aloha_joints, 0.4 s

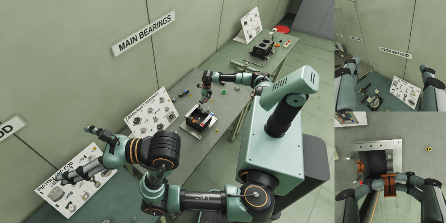R joints -9 64 94 64 -83 114, 393 -531 218, 0 0 -100, -34 -94 0, 18, tips 0 -20 130, 12 15 131, -12 15 131. L joints 77 16 118 1 -115 91, 558 349 878, 95 25 -17, 25 -97 -6, 126, tips 0 75 145, 12 -74 147, -12 -74 147. Torso joints 919. Base. Camera 226 481 1315, 28 -58 -77, -93 -36 -7
[1.336, 0.273, 2.062, 0.016, -2.000, 1.581, 1.00, 0.000, 0.075, 0.145, 0.012, -0.074, 0.147, -0.012, -0.074, 0.147, -0.154, 1.117, 1.649, 1.110, -1.452, 1.993, 0.14, 0.000, -0.020, 0.130, 0.012, 0.015, 0.131, -0.012, 0.015, 0.131, 0.919, 0.000, 0.000, 0.000]

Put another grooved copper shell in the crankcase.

[1.339, 0.274, 2.064, 0.018, -2.004, 1.581, 1.00, 0.000, 0.075, 0.145, 0.012, -0.074, 0.147, -0.012, -0.074, 0.147, -0.097, 1.003, 1.598, 1.005, -1.490, 1.938, 0.02, 0.000, -0.010, 0.123, 0.012, 0.008, 0.128, -0.012, 0.011, 0.130, 0.919, 0.000, 0.000, -0.001]
